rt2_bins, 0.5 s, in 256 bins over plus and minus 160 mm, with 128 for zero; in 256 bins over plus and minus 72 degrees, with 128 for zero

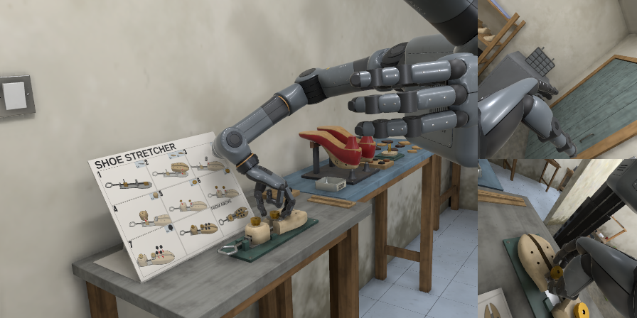R 434 -238 65, 1 -1 -100, -98 21 -2, 37, tips 15 22 123, 26 74 124, 6 75 124, -13 42 59. L 375 424 430, 88 -48 -5, -48 -88 1, 96, tips 17 13 122, 29 -106 123, 6 -107 125, -18 -107 121. Base. Camera 532 894 465, -1 -98 -22, -100 3 -6

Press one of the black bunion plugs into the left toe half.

0 128 128 133 128 128 128 153 129 129 128 128 126 128 128 127 128 128 127 133 128 128 128 128 128 128 0 128 128 128 128 128 128 128 128 128 128 128 128 128 128 128
